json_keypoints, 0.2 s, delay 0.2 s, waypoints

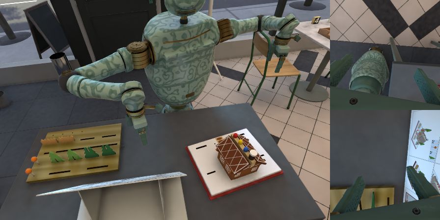R 368 -368 165, 4 -1 -100, 99 -13 4, 76. L 298 433 200, 0 0 -100, 88 -48 0, 110. Base. Camera 869 -467 763, -67 28 -69, 45 89 -7
{"right": {"points": [363.2, -367.8, 285.1, 321.0, -362.3, 163.2, 415.9, -374.6, 167.4]}, "left": {"points": [298.3, 433.0, 320.0, 354.7, 401.6, 199.8, 240.7, 464.1, 200.2]}, "base": [0.0, 0.0, 0.000]}

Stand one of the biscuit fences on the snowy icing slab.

{"right": {"points": [340.4, -393.9, 280.8, 293.9, -380.3, 159.5, 392.7, -410.2, 162.2]}, "left": {"points": [298.5, 433.2, 319.9, 355.0, 401.8, 199.6, 241.0, 464.3, 200.1]}, "base": [0.3, 0.2, 0.000]}
